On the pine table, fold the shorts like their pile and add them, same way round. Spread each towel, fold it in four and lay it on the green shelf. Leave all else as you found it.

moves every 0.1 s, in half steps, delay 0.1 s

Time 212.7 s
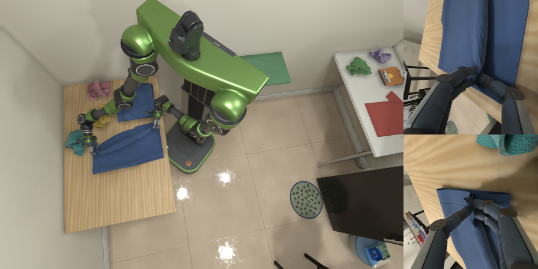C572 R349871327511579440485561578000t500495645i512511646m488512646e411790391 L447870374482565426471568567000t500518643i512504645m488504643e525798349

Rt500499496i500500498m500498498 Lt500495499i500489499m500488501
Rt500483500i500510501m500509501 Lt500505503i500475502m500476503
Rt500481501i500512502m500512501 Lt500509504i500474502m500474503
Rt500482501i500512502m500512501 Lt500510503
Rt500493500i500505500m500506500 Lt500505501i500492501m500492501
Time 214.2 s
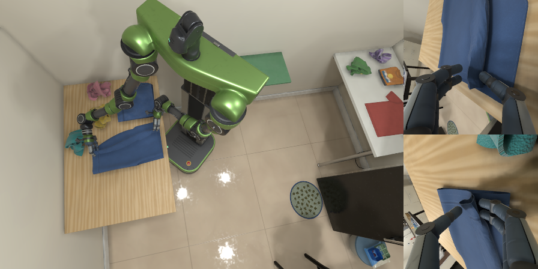C572 R349870327511579440486561578030t500476645i512523646m488523647e411791391 L447870375482565426471568567030t500524646i512477647m488477647e525798349

R494462541 L496464542
R495464544 L496464545
R496466542 L498466541
R495466539 L499468539500498500500
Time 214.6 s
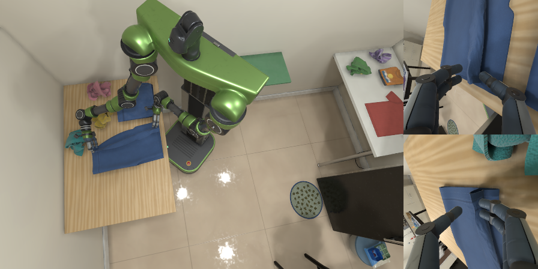C572 R348865333511579440486561578030t500476645i512523646m488523647e415793394 L446865381482565426471568568030t500524646i512477647m488477647e523797352

R496464537 L499466537
R495464535 L500466535
R496462533 L501466533
R498464529 L504466533
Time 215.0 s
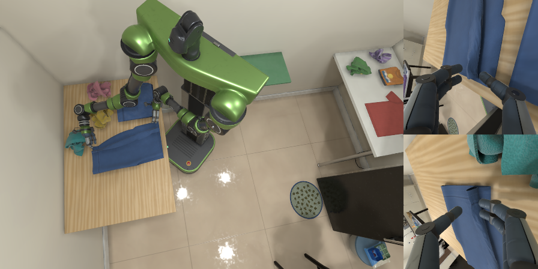C572 R347860339511579440486561578030t500476645i512523646m488523647e417794396 L445860387482565426471568567030t500524646i512477647m488477647e521796355

R498464527 L504468528
R500468523 L504470524
R500476516 L504478516
hold
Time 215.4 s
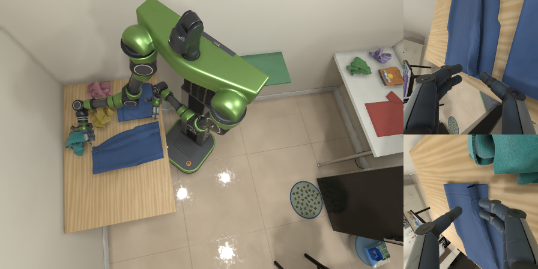C572 R346855343511579440486561578030t500476645i512523646m488523647e419795398 L446855391482565426471568567030t500524646i512477647m488477647e520795358

hold
hold
hold
R504494498502500501500t500491500i500509500m500509500 L511494470508502498500t500508500i500492500m500492500
R505492496505498503500t500483500i500517500m500517500 L523488439516504496500t500515500i500485500m500485500
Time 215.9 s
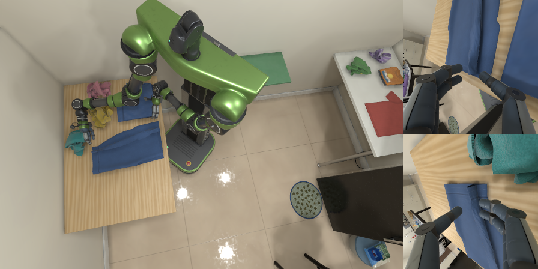C572 R346854344511579440486561578031t500476645i512523646m488523647e420795398 L446854392482565426471568567031t500524646i512477647m488476647e519795358

R510492495510498503500t500482500i500518500m500518500 L532484409524506496500
R516492493511498505500 L536482395528506496500
R520492494511498505500 L538482387529508494500
R525492494511498505500 L537484385532508494500
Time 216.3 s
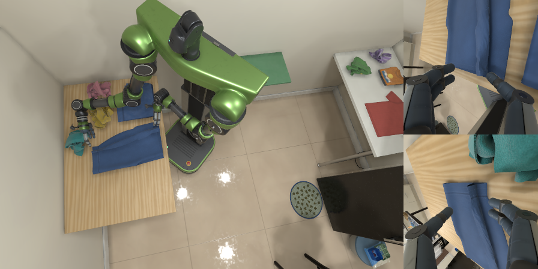C572 R347853343510582444484557581067t500457645i512541646m488541647e421795398 L450852378482575436475559577059t500538646i512463647m488463647e528799346

R526494495514496504500 L535486381532508494500
R531496495516496505500m500501500 L532490379531508495500
R540498496526494507500 L531494376522514495500
R551498496536492510500 L528498377512518496500
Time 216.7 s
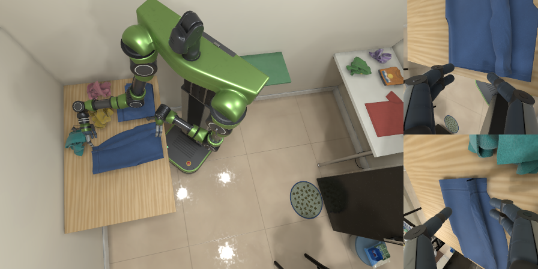C572 R351853343509587451481550584069t500456645i512542646m488542647e426797397 L455850360482586452481545587060t500539646i512462647m488462647e544801334

R568500497545490511500 L528500377507524497500
R581502498547488512500 L527500378503526499500
R592506500549488511500 L528502381501526498500
R599508502549488511500 L526504380501526498500
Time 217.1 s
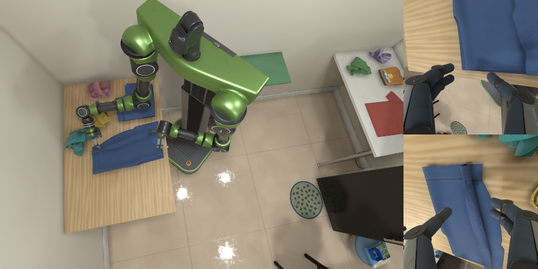C572 R361853343506596473473528592069t500456645i512542646m488543647e435799397 L459850340478588459493541591060t500539646i512462647m488462647e556800332

R604510502549488511500 L526504380501526498500
R606512503549488511500 L524504379501526498500
R606516506546490514500 L524504376498528496500
R608520507543490514500 L522504375494530494500
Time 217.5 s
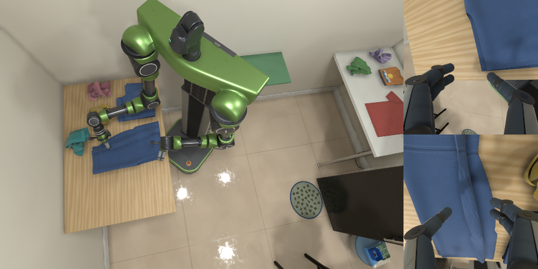C572 R377855343500600501466500594069t500456645i512542646m488543647e447801398 L463851321474589464507539592060t500539646i512462647m488462647e561799337

R607524509537492516500 L516506374490532494500
R604530510535492516500 L513506375486532492500
R586536508531492514500 L512506381486532492500
R562544505527494514500 L512502388487532490500
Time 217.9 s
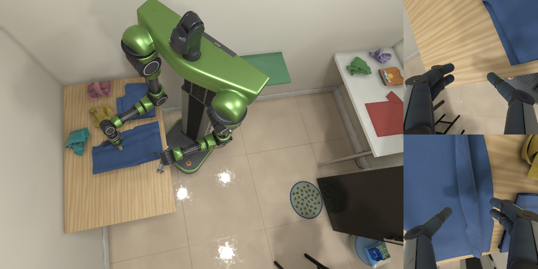C572 R394860345491597522463476590069t500456645i512542646m488543647e457801404 L465852300470589465524543587060t500539646i512462647m488462647e557799342

R534558502518496509500 L514502401487532487500
R518566501 L513500417487530487500
R506552501 L510500445490522489500
hold
